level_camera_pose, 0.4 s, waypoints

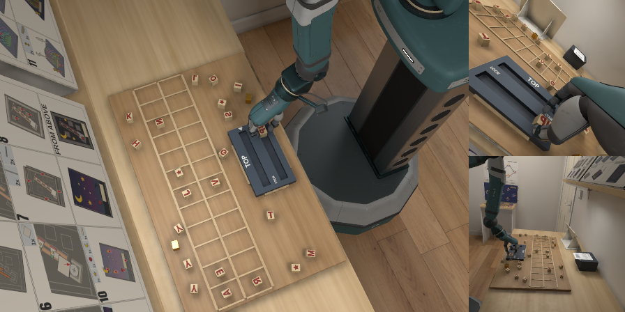R 101 1153 562, 1 100 -4, -92 0 -40, 15, tips 15 26 124, 15 68 125, 6 44 71. Base. Camera 1206, 2 92 39, 100 -2 0
R525788390501600496408500460015t500500500i500500500m500500500 B500500500

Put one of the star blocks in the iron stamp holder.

R529782366495600505430500429017t500498500i500501500m500500503
